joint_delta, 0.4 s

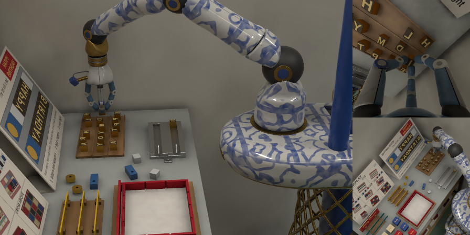R joints 13 51 -21 75 19 57 48, 572 -242 56, 0 0 -100, 8 -100 0, 17, tips 0 -17 146, 15 8 146, -14 8 146. Torso joints 527. Base. Camera 454 1406 851, -6 -89 -46, -100 8 -2

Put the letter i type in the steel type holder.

R471394489676494434493485t500508496i490494495m510494495
